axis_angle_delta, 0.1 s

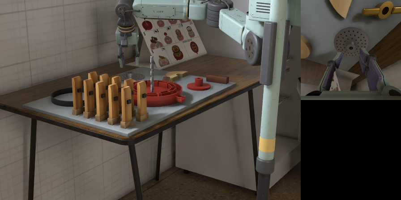R 892 7 81, 22 -24 -95, 74 67 0, 49. Camera -679 1269 554, 72 -63 -30, -66 -75 -1

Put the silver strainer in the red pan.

position: 0.0 0.0 -0.5
